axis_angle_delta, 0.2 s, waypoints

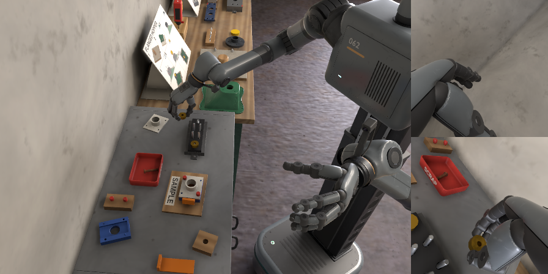R 454 -454 997, 0 -1 -100, 98 -19 0, 21, tips 17 26 123, 25 64 125, 6 64 124, -14 43 56. L 552 189 1358, 83 -55 -7, -55 -82 -13, 96, tips 17 13 122, 29 -106 123, 6 -107 125, -18 -107 121. Base. Camera 902 435 1890, -37 -59 -71, -86 52 1

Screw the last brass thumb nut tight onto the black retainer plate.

right position: -4.4 -0.5 -0.3; rotation: 0.94 -0.34 -0.01 0.4; gripper: 0.7; thumb: 0.2 1.9 -0.6; index: -0.1 -1.0 -0.3; middle: 0.0 -1.0 -0.4; ring: 0.0 0.0 0.0
left position: 0.1 0.0 0.0; rotation: -0.14 0.82 0.56 0.1
base: 0.0 0.0 0.0
